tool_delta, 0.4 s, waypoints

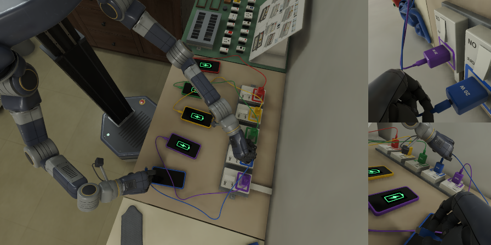R -177 828 108, 22 91 36, 96 -26 7, 1, tips 18 34 106, 19 56 108, 6 45 62, -10 43 56, -22 42 51. L 253 802 167, 88 42 -22, 28 -8 96, 0, tips 16 -41 105, 20 -49 107, 7 -45 63, -10 -42 56, -22 -42 51. Base. Camera 920, -4 93 36, 100 4 0

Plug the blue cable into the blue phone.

R499501500500500500499t501510495i503489492m500500500r500500500l501499500 L515500505500500500501t506479485i505520482m500500501r500500500l501501501 B500500500
